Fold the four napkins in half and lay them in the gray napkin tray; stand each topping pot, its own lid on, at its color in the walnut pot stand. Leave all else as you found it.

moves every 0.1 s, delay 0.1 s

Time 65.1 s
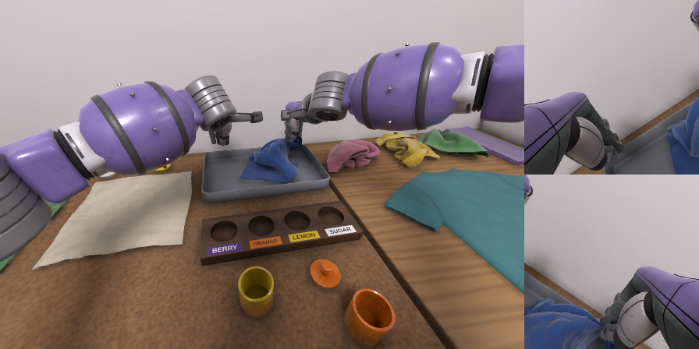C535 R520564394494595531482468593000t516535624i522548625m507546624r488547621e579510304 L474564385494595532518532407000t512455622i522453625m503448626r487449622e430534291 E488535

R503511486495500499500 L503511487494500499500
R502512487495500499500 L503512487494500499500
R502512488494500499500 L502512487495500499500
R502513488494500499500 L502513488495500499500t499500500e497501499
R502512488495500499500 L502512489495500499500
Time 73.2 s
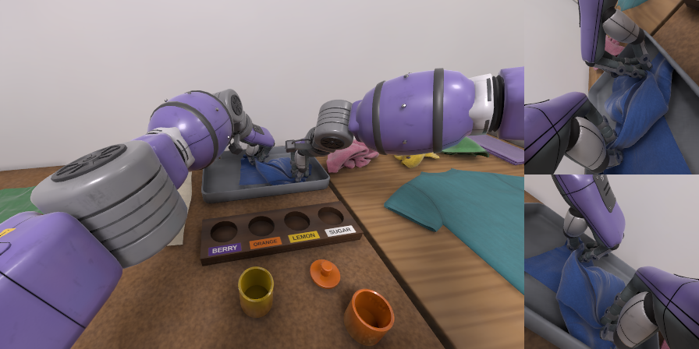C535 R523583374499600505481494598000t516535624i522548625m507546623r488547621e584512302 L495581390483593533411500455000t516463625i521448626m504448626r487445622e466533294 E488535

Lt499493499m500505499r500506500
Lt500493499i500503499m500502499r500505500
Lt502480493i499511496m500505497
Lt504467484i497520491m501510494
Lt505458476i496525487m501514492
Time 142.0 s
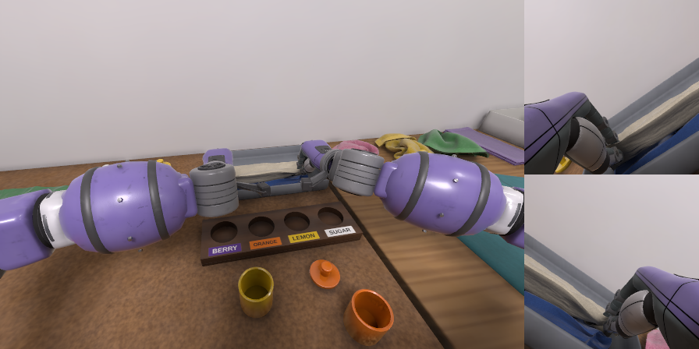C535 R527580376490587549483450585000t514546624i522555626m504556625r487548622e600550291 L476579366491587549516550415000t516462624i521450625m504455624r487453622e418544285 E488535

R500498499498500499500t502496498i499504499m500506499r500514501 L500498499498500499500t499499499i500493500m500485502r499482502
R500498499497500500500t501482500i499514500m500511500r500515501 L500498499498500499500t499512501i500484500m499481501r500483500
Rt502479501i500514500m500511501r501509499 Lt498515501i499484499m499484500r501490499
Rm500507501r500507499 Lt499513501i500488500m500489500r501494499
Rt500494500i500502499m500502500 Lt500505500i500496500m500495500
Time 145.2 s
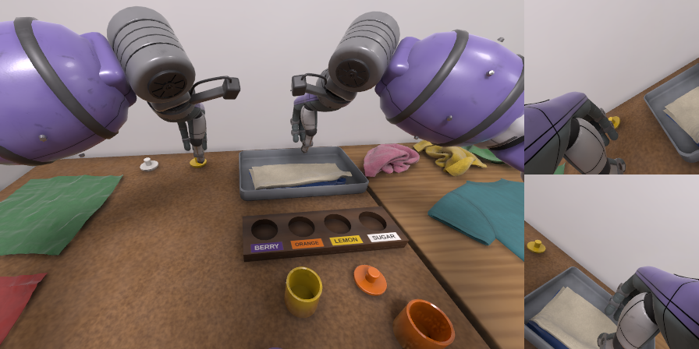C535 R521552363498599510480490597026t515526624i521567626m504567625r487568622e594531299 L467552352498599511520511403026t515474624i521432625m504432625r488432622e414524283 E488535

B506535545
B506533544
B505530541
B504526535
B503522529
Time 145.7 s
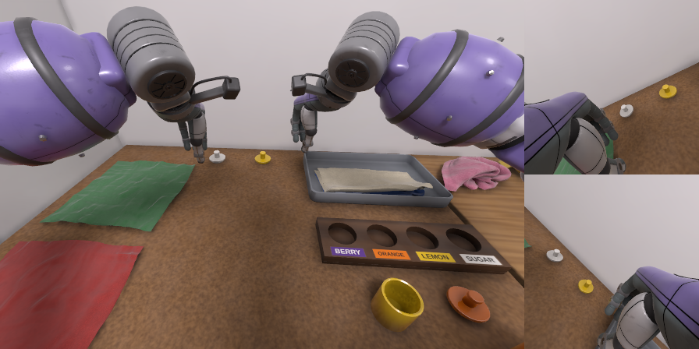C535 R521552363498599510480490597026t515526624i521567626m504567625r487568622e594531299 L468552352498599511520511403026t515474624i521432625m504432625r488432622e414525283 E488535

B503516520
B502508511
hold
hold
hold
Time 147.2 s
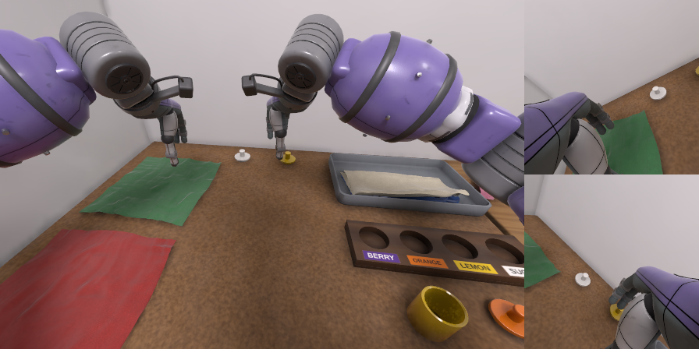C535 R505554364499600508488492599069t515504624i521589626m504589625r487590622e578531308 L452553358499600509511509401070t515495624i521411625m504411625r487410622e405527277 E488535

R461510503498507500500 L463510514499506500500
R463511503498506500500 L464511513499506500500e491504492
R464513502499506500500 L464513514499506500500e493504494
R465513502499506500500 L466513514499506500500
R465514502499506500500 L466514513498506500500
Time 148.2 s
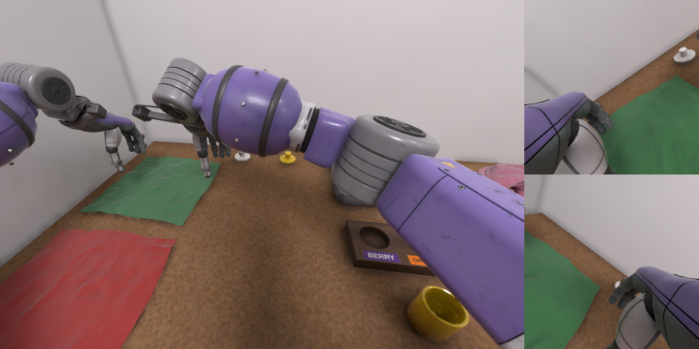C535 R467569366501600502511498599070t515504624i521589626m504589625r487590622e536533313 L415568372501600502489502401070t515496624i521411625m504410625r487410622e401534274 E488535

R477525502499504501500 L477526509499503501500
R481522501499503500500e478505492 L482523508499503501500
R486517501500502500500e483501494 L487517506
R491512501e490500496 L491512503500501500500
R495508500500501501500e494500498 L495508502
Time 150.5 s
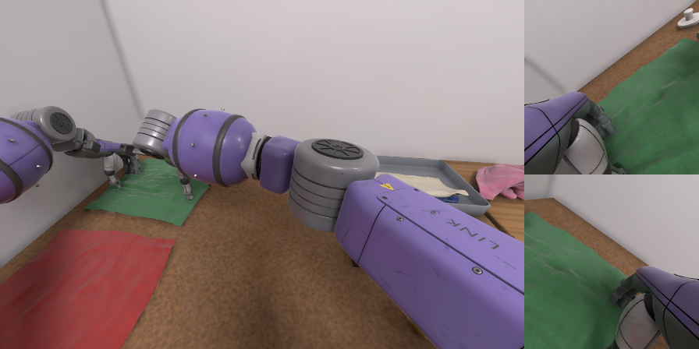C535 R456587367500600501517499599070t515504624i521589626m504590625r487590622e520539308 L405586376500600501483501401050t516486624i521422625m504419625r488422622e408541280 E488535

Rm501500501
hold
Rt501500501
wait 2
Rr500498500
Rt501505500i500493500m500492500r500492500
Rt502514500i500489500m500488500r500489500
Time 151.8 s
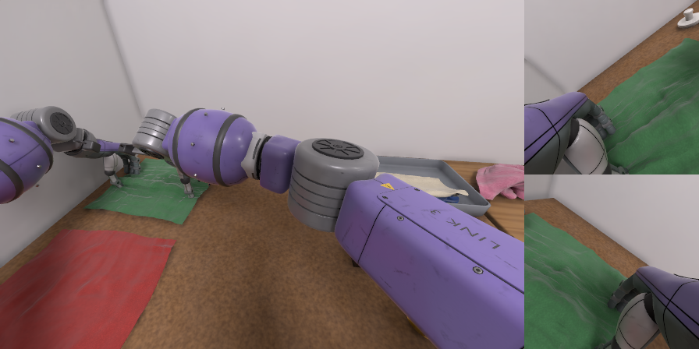C535 R456586367500600500517500599053t516511625i521578626m504580626r487579622e520539308 L405586376500600501483501401049t516485624i521422625m504420625r488422622e408541280 E488535

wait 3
Rt502512500i500489500m500489500r500489500
Rt502517500
Rt502516499m500489499
hold
Rt503522496
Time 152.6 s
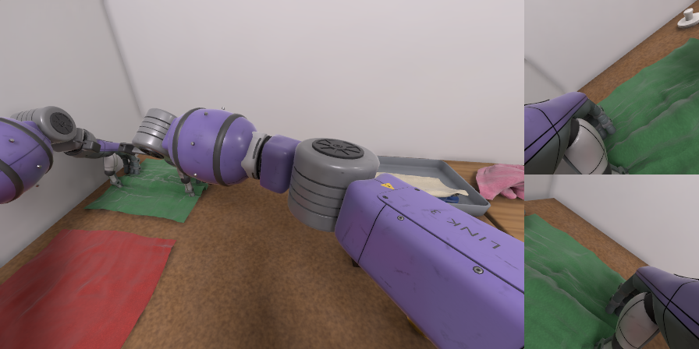C535 R456586367500600500517500599037t516517626i521568626m504570626r487568622e520539309 L405586376500600501483501401048t516485624i521422625m504420625r488422622e408541280 E488535

Rt504528494
Rt504531492
Rt501505499
Rt499489503
Rt498484504
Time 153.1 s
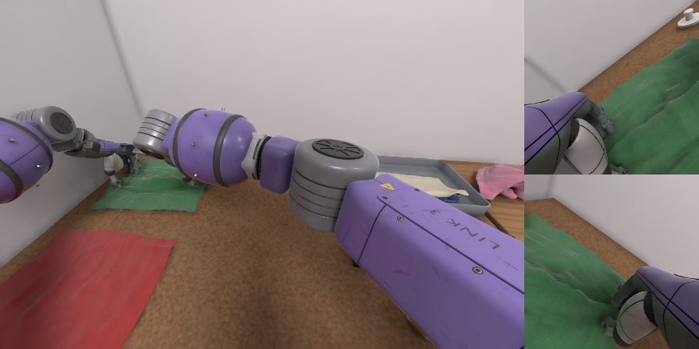C535 R456587367500600501517499599005t520546620i521565625m504567625r487568622e520539308 L405586376500600501483501401048t516485624i521422625m504421625r488422622e408541280 E488535

Rt499489502
hold
Rt500496501
Lt502487500i500510500m500510500r500510500
hold
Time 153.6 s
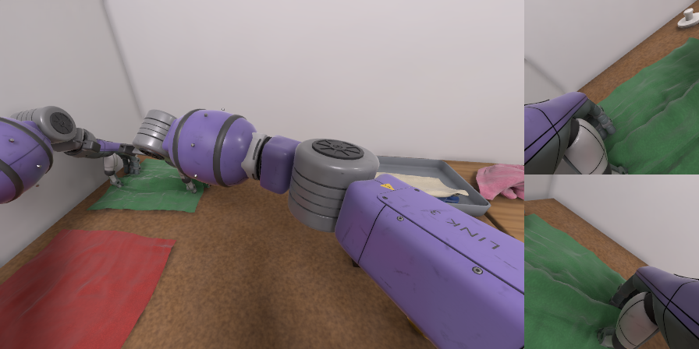C535 R456587367500600501517499599020t519531624i521565625m504567625r487568622e520539308 L405586376500600501483501401048t516485624i521423625m504421625r487422622e408541280 E488535

Lm500511500
hold
hold
hold
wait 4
R501503501498500500500t496502500i500496500m500496500r500495500 L500504502499501500500t498496499i500504500m500505500r500506500
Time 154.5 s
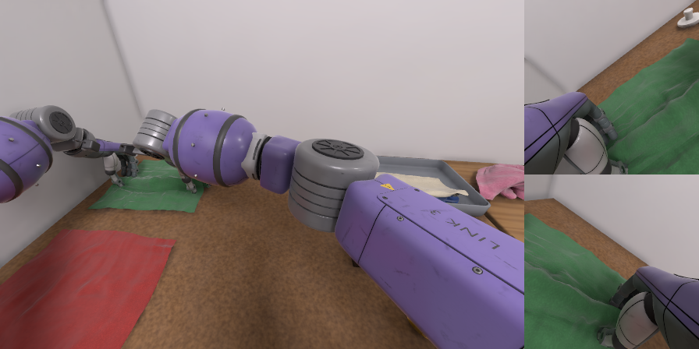C535 R456587367500600501517499599020t519531624i521565625m504567625r487568622e520539308 L404586376500600500483500401032t517480625i521432625m504433625r488432622e408541280 E488535

R501503501497500500500
R501503501497500500500i500495500m500496500r500494500 L501503501499500500500i500505500m500506500r500506500
Rt499502500i500495500m500496500r500494500 L500503499i500504500m500505500r500506500
Rt500502501i500495500m500496501r500494500 Li500505500m500505500r500506500
Rt500502501i499499500m500496501r500494500 Li500505500m501501500r500506500
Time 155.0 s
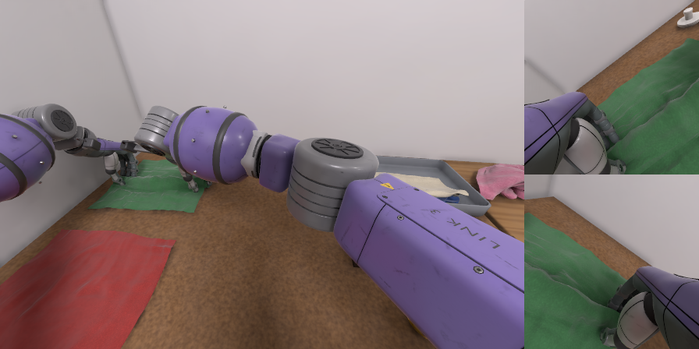C535 R456586368499600498517502599014t515533624i522562626m504563625r487561622e519538308 L405586376500600499483499401023t515476624i521438625m503437626r487439622e410540281 E488535

Rt500503500m500495500r500494500 Li500505500r500506500
Rt500505500m500494500r500494500 Li500505500r500506500
Rt500505500m500494500r500494500 Li500505500r500506499
Rt500505500m500494499r500494500 Li500505500r500506499
Rt500505500i500499499m500496499 Li500506500
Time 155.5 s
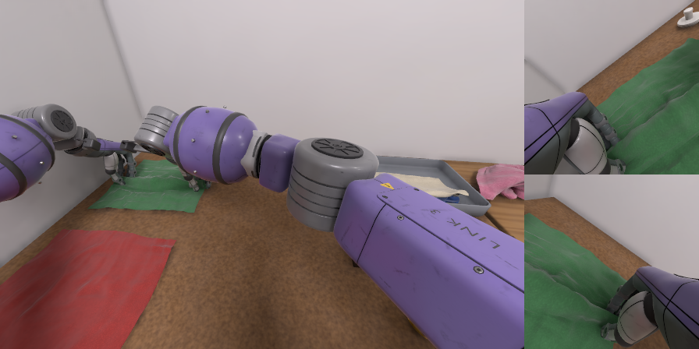C535 R456586368499600498517502599006t515538625i521563626m504556626r487551622e519538308 L404586376500600499483499401019t515476624i521445626m504437626r487449622e410540281 E488535

Rt500507499m500499499 Li500507499
Rt500507499 Lt500497500i500505499r500497500
Rt500505499m500498499r500504500 Lt501482496i499509496m500506498
Rt501516494i500492498m500494498r500505500 Lt503468489i498515492m500511496r500498500
Rt503529485i499484494m500489495 Lt504462483i498520489m500514495
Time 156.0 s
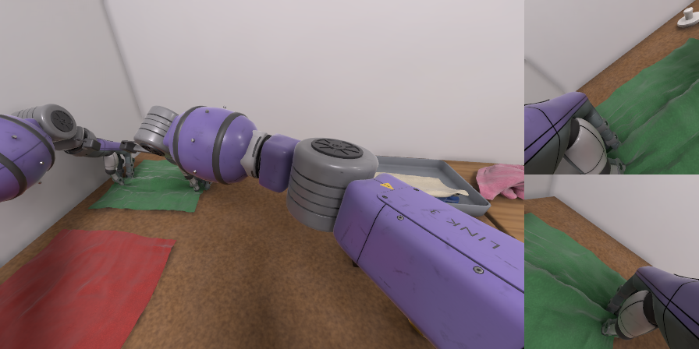C535 R456586367499600498517502599002t515541625i521562625m504556626r487548622e519538308 L404586376500600499483499401011t515471624i521453625m504438625r487451621e410540281 E488535

Rt505538477i499479491m501486493 L500502500r500501500
Rt505535478 Lt504468484i497520489m500505498r500502500
Rt504534479 Lt505468484i497522488m500504499r500503500
Lt505467484i497523488
Lm501505499
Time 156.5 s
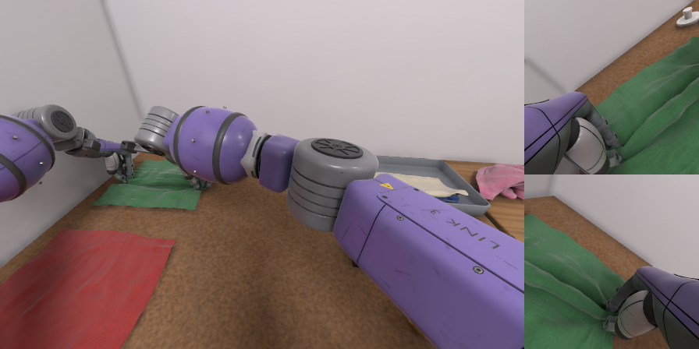C535 R456586367500600498517502599000t517546623i522559625m506555625r487552622e519538308 L404587376500600499483499401000t515463622i521452625m504450621r487452621e409540281 E488535

Lt505466483m501505498
Lm500506498
Lt505465482
Lm500506497
Lm501506497
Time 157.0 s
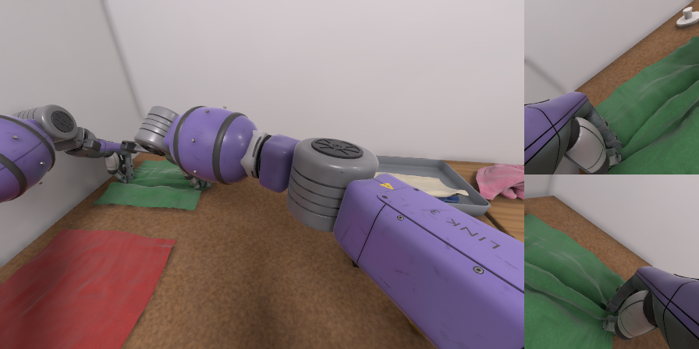C535 R456586367500600498517502599000t517546623i522559625m506555625r487552622e519538308 L405587376500600499483499401000t515462623i521452625m504452622r487453621e410540281 E488535

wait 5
R499501500 L499500500
R499499500 L499498500
R500496500 L499494500
R500492500 L500491500
R500490500 L500490500
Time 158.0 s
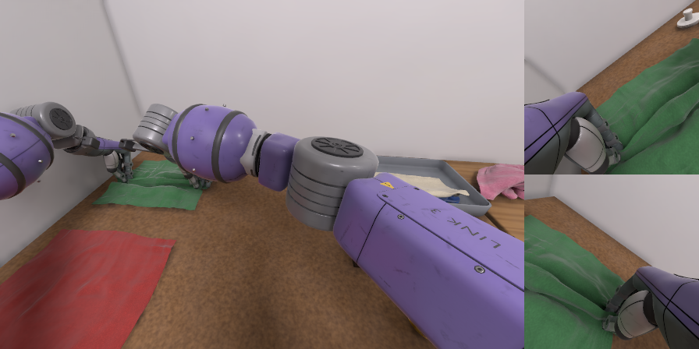C535 R456585367500600498517502599000t517546623i522559625m506555625r487552622e519538308 L405585376500600498483498402000t514461623i522452625m504451623r487453621e409540280 E488535

R500490500 L500490500
R500490500501500500500 L500490500
R500491500 L500490500501500500500
R500492500 L500492500
R499495500 L500495500
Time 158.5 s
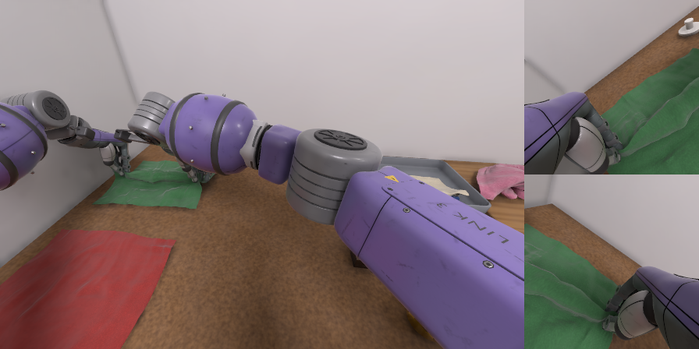C535 R456580367500600499517502599000t517546623i522559625m506555625r487552622e519536308 L405580376500600499483499401000t514461623i522452625m504451623r487453621e409537280 E488535

R500498500
R500499500
hold
hold
R500499500 L500498500
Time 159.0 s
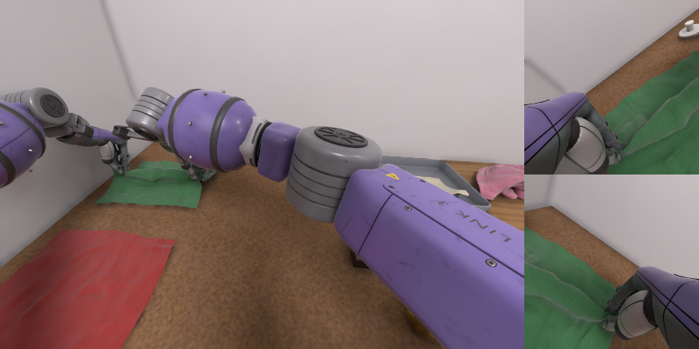C535 R456579367500600498517502599000t517546623i522559625m506555625r487552622e519535308 L405579376500600499483499401000t514461623i522452625m504451623r487453621e409537280 E488535

R501497500 L499496500
R502495500501500500500e503495502 L498494500
R502494500e504491502 L498494500
R502494500e504491501 L498495500501500500500
R502495500501501500500e502493501 L498496500
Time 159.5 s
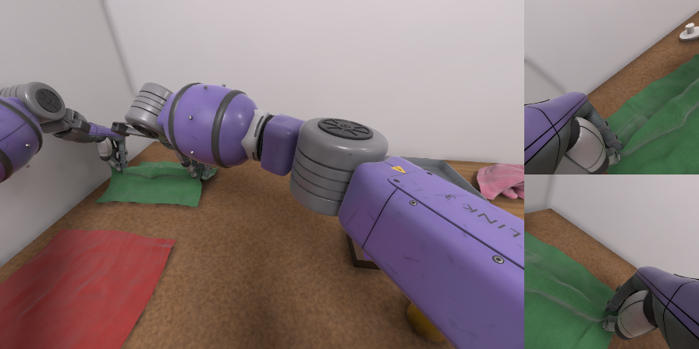C535 R456576367500600499517501599000t517546623i522559625m506554625r487552622e520532309 L404576376500600499483499402000t514461623i522452625m504451623r487453621e409536280 E488535

L498498500
R501500500500500499500 L499499500
hold
R501500500
R501499500
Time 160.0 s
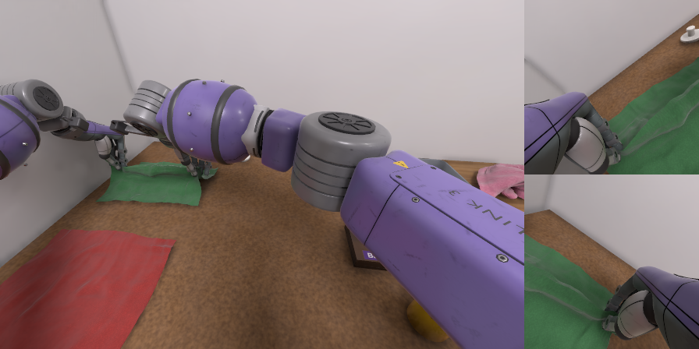C535 R457576367500600500517500599000t517546623i522559625m506554625r487552622e520531309 L404575376500600500483500402000t514461623i522452625m504451623r487453621e408535280 E488535

R501496500 L499497500
R500493500501500500500 L500493500
R499488500 L501488499501500500500
R499484500501500500500 L502484499
R500480500502500500500 L502480499502500500500
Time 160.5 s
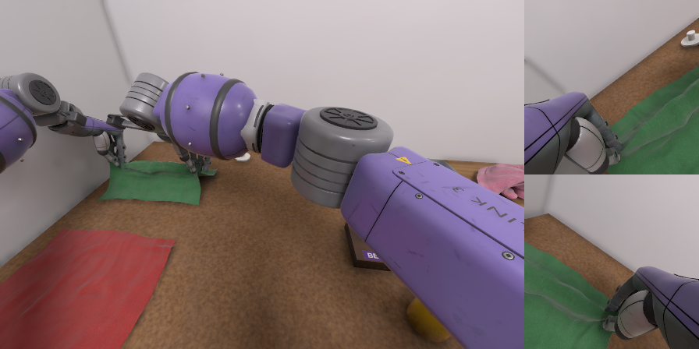C535 R456572367500600501517499599000t517546623i522559625m506554625r487552622e520529309 L405572376500600501483501402000t514461623i522452625m504451623r487453621e408534280 E488535

R502477500502500500500 L503477499502500500500e495489496
R503473500503500499500 L503473499503499500500e494488496
R504470500503499499500 L504470498503499499500e494487495
R506473500503498499500 L506474497503498499500
R509478500503497500500 L508478497503498499500
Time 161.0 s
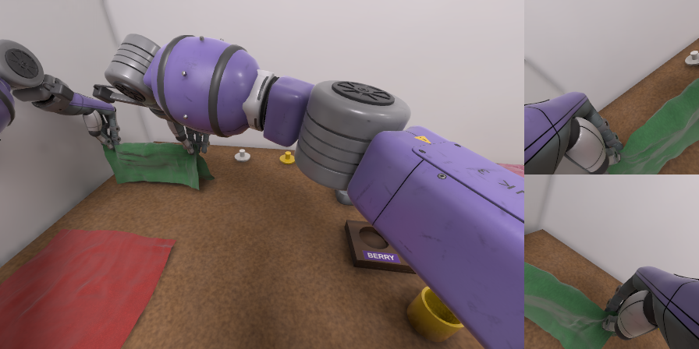C535 R458558367501600506516494599000t517547623i522559625m506554625r487552622e521523309 L407558375501600506484506401000t514461623i522452625m504451623r487453621e405529278 E488535

R515482502504497500500 L513482497504497499500
R520485503504496500500 L519484496504496500500
R525486504503495499500e531493506 L524486495503495500500
R528488505503495499500e533493505 L527488495503494499500
R532489506503494500500e538497505 L530490495503494499500
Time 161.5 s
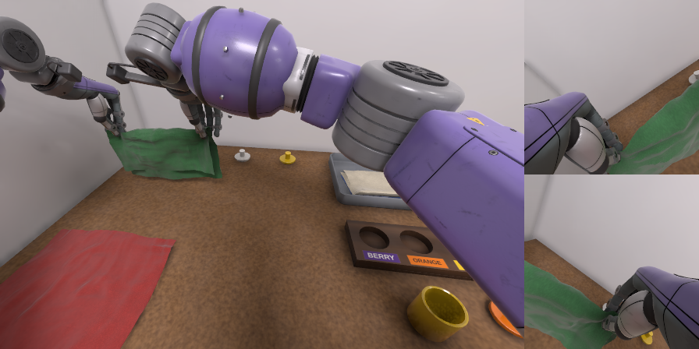C535 R468549369501599513508487599000t517547623i522559625m506554625r487552622e533519311 L416549373501599512491512401000t514461623i522452625m504451623r487453621e401526274 E488535

R533492506503494500500e540499503 L532492495503494500500
R532495506502495500500 L532494496503495500500
R530495506502495500500 L530495497503495500500
R529498505502495500500 L530498497503495500500
R529498505503495500500 L529498497503496500500
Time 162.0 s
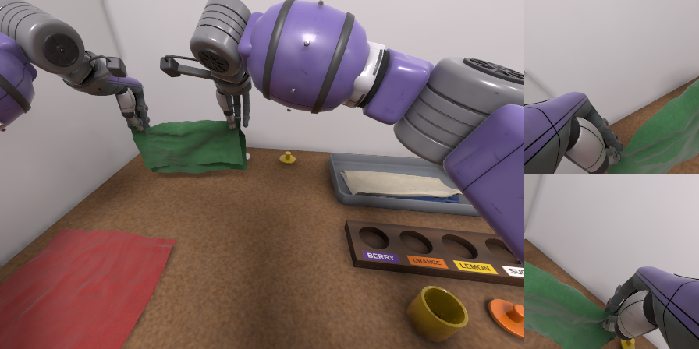C535 R484545372500598518498482598000t517547623i522559625m506554625r487552622e553518313 L432546371499598518502518402000t514461623i522452625m504451623r487453621e401526274 E488535

R529499506503495500500 L529498497502496500500e507496505
R529498507502496500500 L530499498502496500500e510495508
R530498507502496500500 L531499499502495500500e513496510
R530499506502496500500 L531500499502495500500e514497510
R530499506502496501500 L530499499502496500500
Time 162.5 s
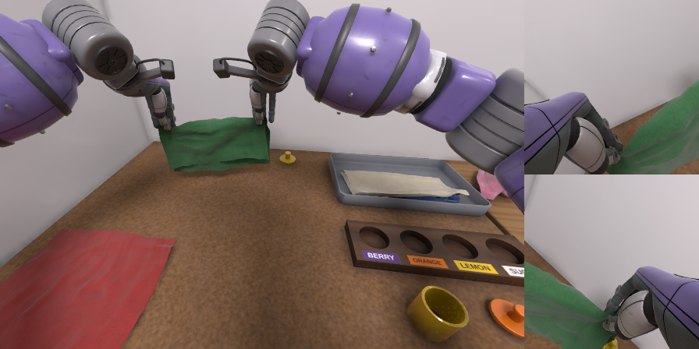C535 R500545376498597522490478597000t517547623i522559625m506554625r487552622e569521310 L448545370498597522510522403000t513461623i522452625m504451623r487453621e406524278 E488535

R528500506501496501500 L528500499502496500500
R524501506501496500500 L525500500501497501500
R522499506501497500500 L523499500501497501500
R519499505501498500500 L519499500501497500500
R516500504501498500500 L516500500501498500500
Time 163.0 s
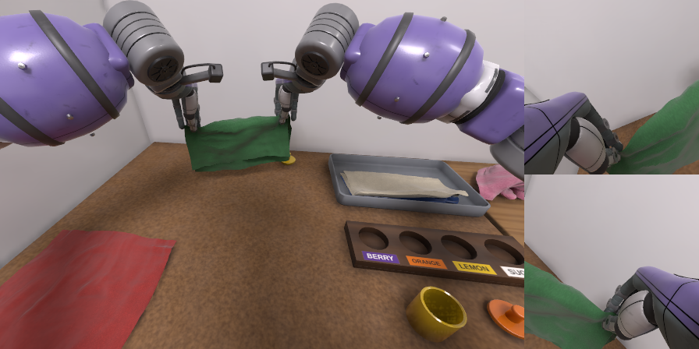C535 R513545379496597525484475596000t517547623i522559625m506554625r487552622e581524306 L462545370496597525516525405000t513461623i522452625m504451623r487453621e414523283 E488535

R512501503e510499495 L512500500
R509500502500499500500 L509500500500499500500e506497503
L505500500
hold
hold
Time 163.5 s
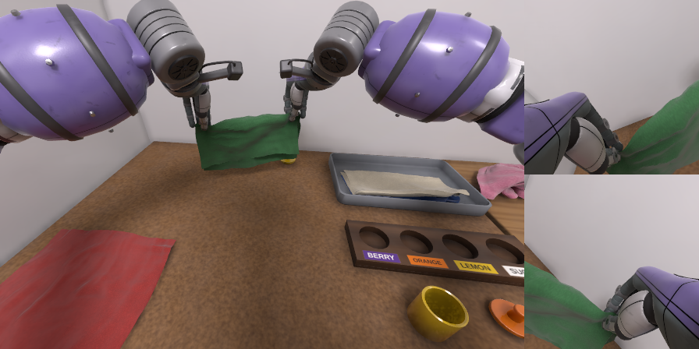C535 R518544380495597525482474595000t517547623i522559625m506554625r487552622e585523304 L467544370495597525518526405000t513461623i522452625m504451623r487453621e418522286 E488535

hold
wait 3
B500497497
B499492492
B497486484
B496480477
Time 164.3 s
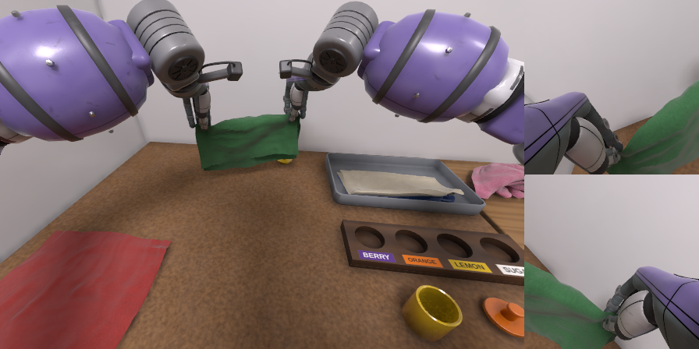C535 R518544380496597525482475595000t517547623i522559625m506554625r487552622e585523304 L467544370496597525518525405000t513461623i522452625m504451623r487453621e417522285 E488535

B495474471
B495470466
B494467462
B493465460
B493464459
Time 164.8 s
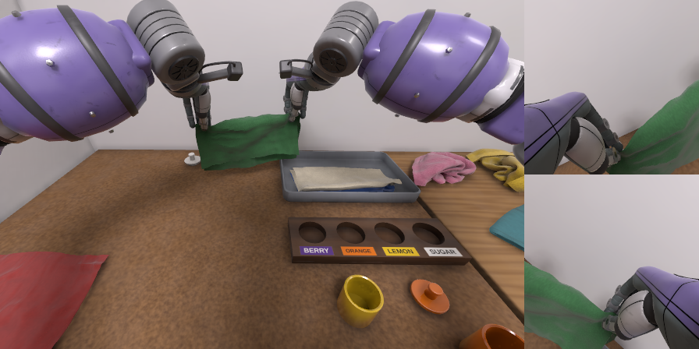C535 R518544380496597525482475595000t517547623i522559625m506554625r487552622e582523305 L467544370495597525518525405000t513461623i522452625m504451623r487453621e415522284 E488535

B493465460
B494468463
B495472468
L499500499501500500500 B496477473
R499500500 L498500500 B496482478
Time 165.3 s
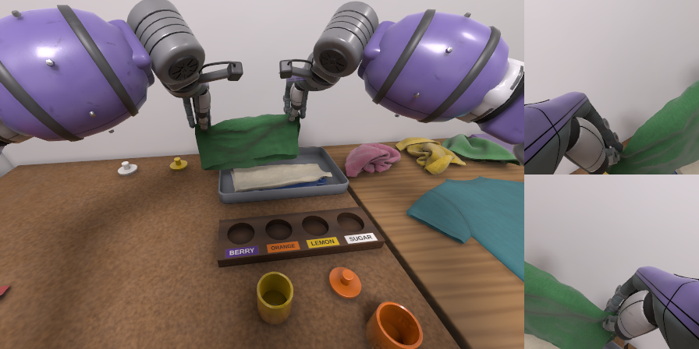C535 R518544380495597525482475595000t517547623i522559625m506554625r487552622e583523304 L467544370495597525518526405000t513461623i522452625m504451623r487453621e416522285 E488535

B498488486
B499494493
hold
hold
hold
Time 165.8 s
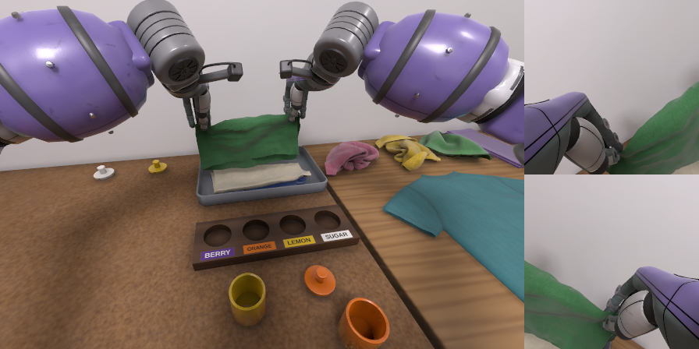C535 R518544380495597525482475595000t517547623i522559625m506554625r487552622e586523304 L467544370495597526518526405000t513461623i522452625m504451623r487453621e418522285 E488535

hold
hold
R500500500
hold
hold
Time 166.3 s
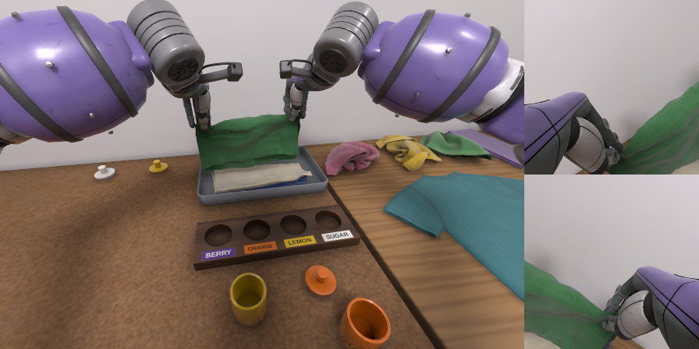C535 R518544380496597525482475595000t517547623i522559625m506554625r487552622e586523304 L467544370495597526518526405000t513461623i522452625m504451623r487453621e418522285 E488535

R500500500
hold
hold
hold
hold
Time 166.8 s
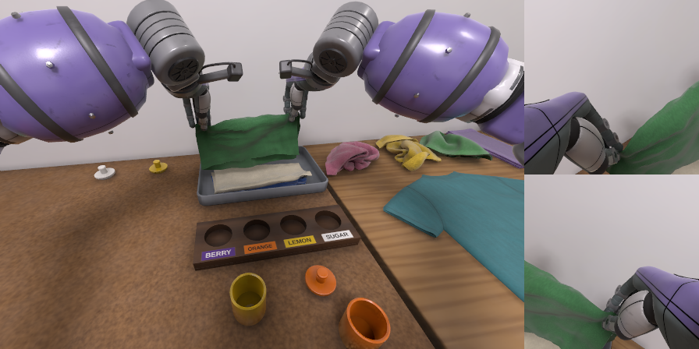C535 R518544380496597525482475595000t517547623i522559625m506554625r487552622e585523304 L467544370495597526518526405000t513461623i522452625m504451623r487453621e418522285 E488535

hold
R500500501 L500500501
R501500502501500500500 L500500503501500500500
R501501504502500500500 L501500504502500500500
R501501505502500501500 L501500504502500501500
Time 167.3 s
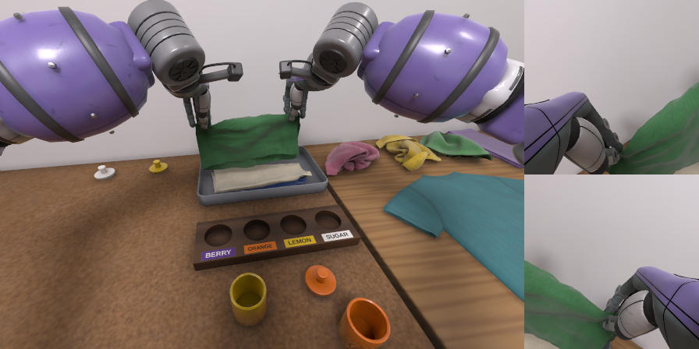C535 R518544380496596526482474595000t517547623i522559625m506554625r487552622e585523304 L467544371495596527518527405000t513461623i522452625m504451623r487453621e418522286 E488535

R501501506502500501500 L501500505502500501500
R502500506503500500500 L501500507502500500500
R502501507503500500500 L501500508503500500500
R501502508503501501500 L501500508504500501500
R501503509503501501500 L501501509504501501500
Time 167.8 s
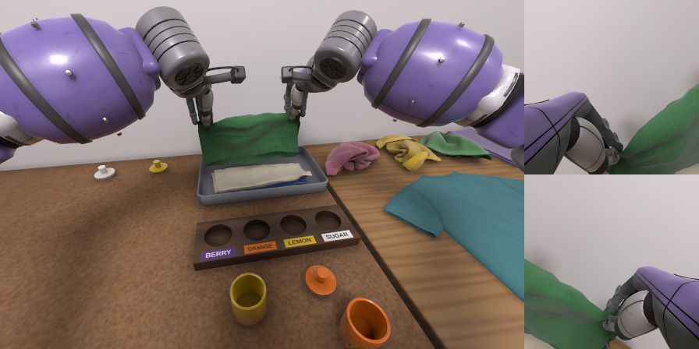C535 R518545384495595530482469593000t517547623i522559625m506554625r487552622e586524304 L468544375495595531518531407000t513461623i522452625m504451623r487453621e420523286 E488535

R501503510504500501500 L500501510503501501500
R501502511505500501500 L501501511504500501500
R502503511505500501500 L501501511505500501500
R502504512504500501500 L501501512505500501500
R501504513504500501500 L500501513504500501500
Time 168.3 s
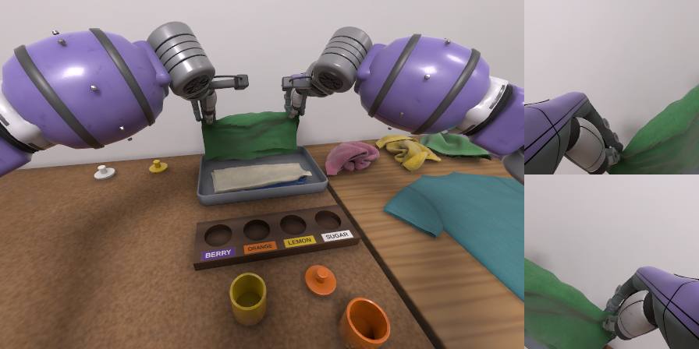C535 R519546390493593537483462591000t517547623i522559625m506554625r487552622e585527304 L468544381493592538517538409000t513461623i522452625m504451623r487453621e422524288 E488535

R500504514505500501500 L500502514504500501500
R501506514505500500500 L500503514504500501500
R501507515505500501500 L500503515505500501500
R500508516505500501500 L500504516505500500500
R500509516504500501500e494504503 L500505516505500500500e507502503
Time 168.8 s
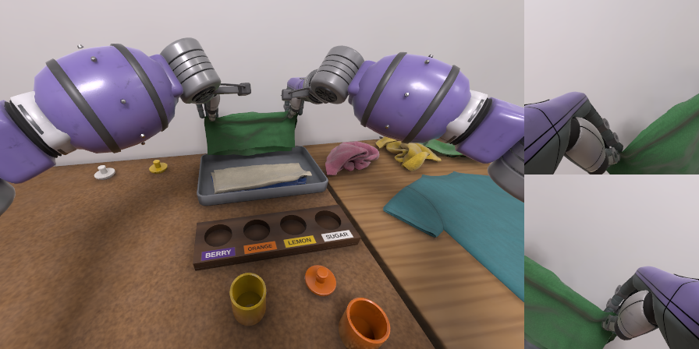C535 R519549398492589545484454587000t517547623i522559625m506554625r487552622e583530305 L468545389491589545516546412000t513461623i521453625m504451623r487453621e426526289 E488535

R499510515504500501500 L499506515504500501500
R499510511504500501500 L499507511504500501500
R500512507504500500500 L500510507503500501500
R501514502503500500500 L501514502503500500500
R501516499502500501500 L501516498
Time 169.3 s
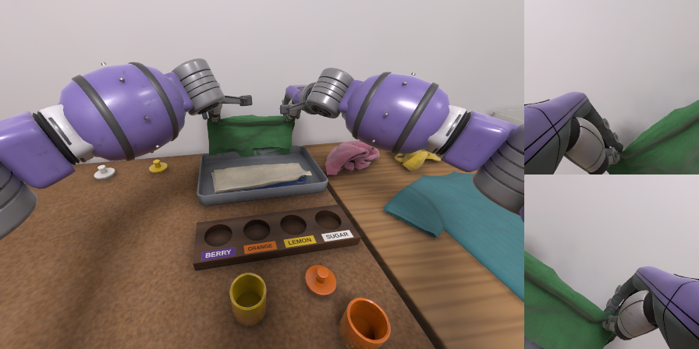C535 R519554404491586551484448584000t517547623i522559625m506554625r487552622e581533306 L468549395491586550515551416000t513461623i521453625m504451623r487453621e429529291 E488535

R501516496 L500516495502499500500
R501514495501500500500 L501514493
R502513492501499500500 L502513490
R502512489500499500500 L502512488499499500500
R503510487499499500500 L502511486
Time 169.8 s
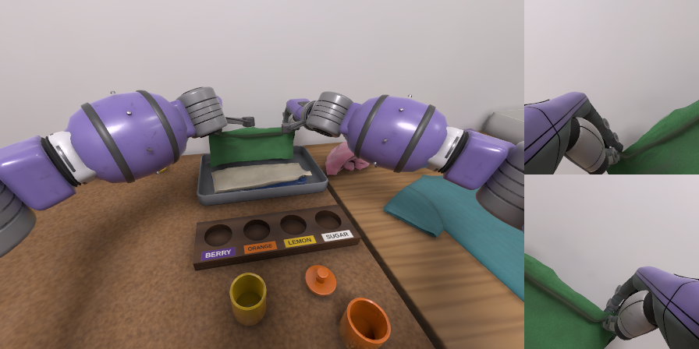C535 R519562401490585552484447583000t517547623i522559625m506554625r487552622e584538305 L469557391490585552516553417000t513461623i521453625m504451623r487453621e426534290 E488535

R503509486499499500500 L503511484499499500500e493504497
R503509485499499500500 L503511482e491503496
R504509484499499500500 L504510481500498500500e493502497
R503509484499498500500 L504510482499498500500e494505497
R503509485 L504510483e495506497
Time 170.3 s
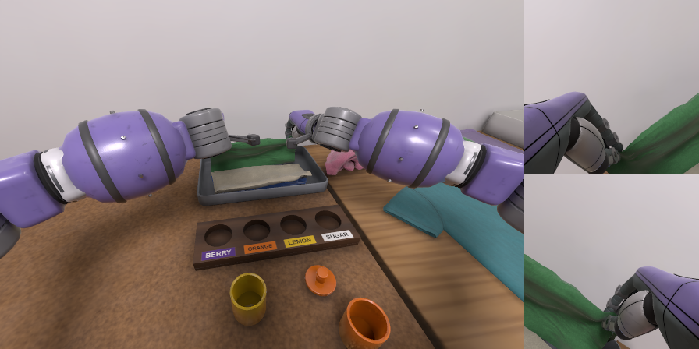C535 R521567393489585551482448584000t517547623i522559625m506554625r487552622e589541301 L471563382489585551519552417000t513461623i521453625m504451623r487453621e422537288 E488535

R503509486500499499500 L503511484499499500500
R503510486499499499500 L503512484
R503510488499499500500 L503512485499499500500
R503509488 L503511486
R503508489499499500500e507499495 L503510487499499500500
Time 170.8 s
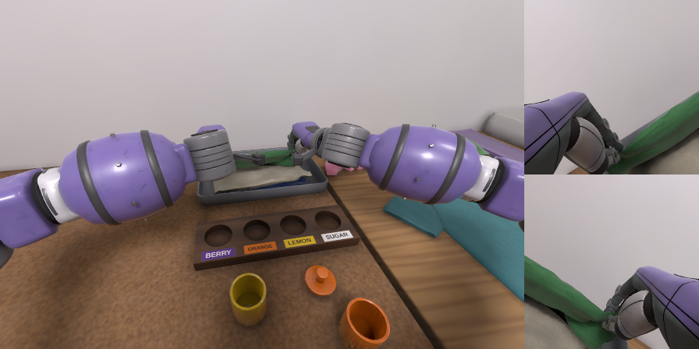C535 R522572386488586550480449584000t517547623i522559625m506554625r487552622e594543297 L472569374488586550520551416000t513461623i521453625m504451623r487453621e420541286 E488535

R502507490 L502510488
R502506491500499500500 L502509489500499500500
R502507491500499500500 L502509490500499500500
R502504493 L501507492499499500500e500501500
R501504494499499500500 L501506493499499500500e499500500
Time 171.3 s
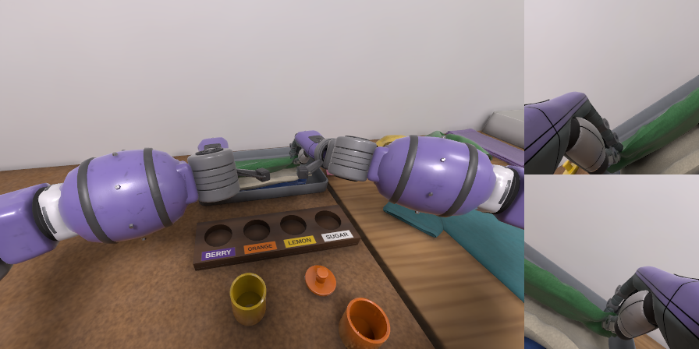C535 R523576380487586549479449583000t517547623i522559625m506554625r487552622e598544295 L473574368487586549521551416000t513461623i521453625m504451623r487453621e419544285 E488535

R501504494 L501505494e499501499
R501504495 L501505494
R501503496 L501504495
R501502497 L500504496
hold
